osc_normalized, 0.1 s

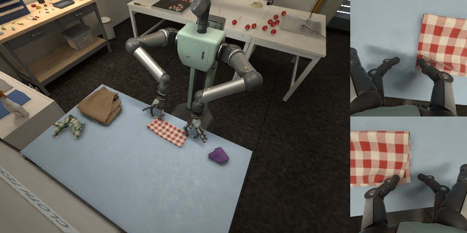R 556 -96 826, 45 -8 -89, -3 -100 7, 39, tips 0 -29 145, 23 102 129, 0 28 146, -23 102 129. L 577 208 824, 42 6 -91, 2 -100 -6, 40, tips 0 30 145, 23 -103 129, 0 -28 146, -23 -102 129. Base. Camera 1146 393 1824, -53 -29 -80, -48 87 0

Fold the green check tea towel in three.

[0.000, 0.000, 0.000, 0.000, 0.000, 0.000, 0.37, 0.000, 0.000, 0.000, 0.000, 0.000, 0.000, 0.000, 0.000, 0.000, 0.000, 0.000, 0.000, -0.008, -0.010, 0.031, 0.000, 0.000, 0.000, 0.35, 0.000, 0.000, 0.000, 0.000, 0.000, 0.000, 0.000, 0.000, 0.000, 0.000, 0.000, 0.000, 0.000, 0.000, 0.000]
